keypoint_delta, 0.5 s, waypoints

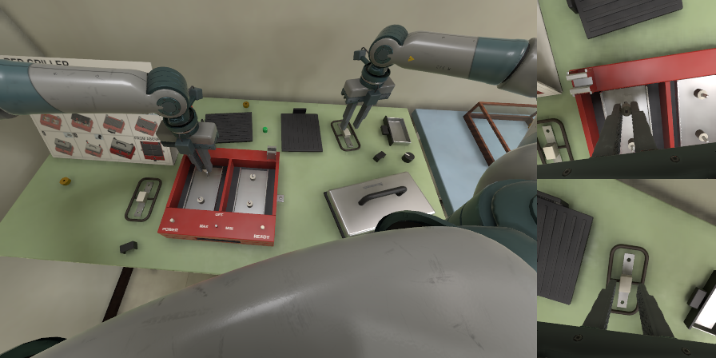R 282 535 511, 0 100 0, 99 0 17, 36. L -190 522 331, 0 100 0, 100 0 -8, 16. Base. Camera 588, 0 87 48, 100 0 0

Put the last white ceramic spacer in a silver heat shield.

R498499499 L498500500493500501507500500 B500500500
